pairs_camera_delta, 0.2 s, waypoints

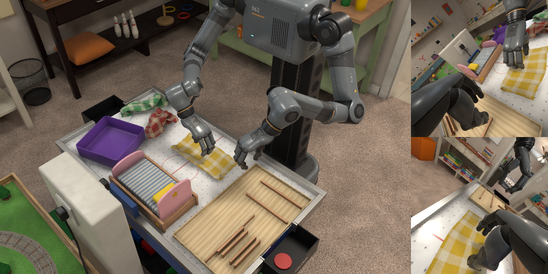R -11 29 1437, 5 72 69, 68 48 -55, 56, tips 17 11 124, 27 83 125, 6 83 124, -16 83 121. L 145 71 1252, 4 73 68, 96 -22 18, 30, tips 17 -24 123, 26 -70 124, 6 -70 124, -15 -70 121. Base. Camera 1070, -4 -72 -69

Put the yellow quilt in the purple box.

R: position x=+7 y=+19 z=+10 rotation rx=-0.1 ry=-1.1 rz=-1.0 grip=+1 thumb thumb_x=+0 thumb_y=-1 thumb_z=+0 index index_x=+0 index_y=+0 index_z=+0 middle middle_x=+0 middle_y=+0 middle_z=+0 ring ring_x=+0 ring_y=+0 ring_z=+0 | L: position x=+0 y=+0 z=+0 rotation rx=+0.4 ry=-0.1 rz=-0.4 grip=+1 thumb thumb_x=+0 thumb_y=+0 thumb_z=+0 index index_x=+0 index_y=+0 index_z=+0 middle middle_x=+0 middle_y=+0 middle_z=+0 ring ring_x=+0 ring_y=+0 ring_z=+0 | base forward=+0 left=+0 turn_left=+0.1
